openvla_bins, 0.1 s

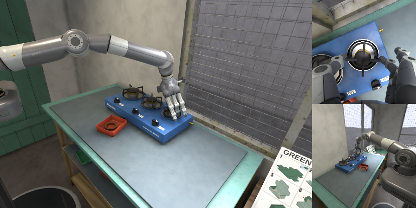R 92 16 1043, 19 82 54, 34 46 -82, 93, tips 0 -61 176, 30 95 177, 0 55 178, -30 103 173. Base. Camera 1515, 5 -88 -48

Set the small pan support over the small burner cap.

128 129 128 128 128 128 130 128 128 128 128 128 128 128 128 128 128 128 128 128 128 128
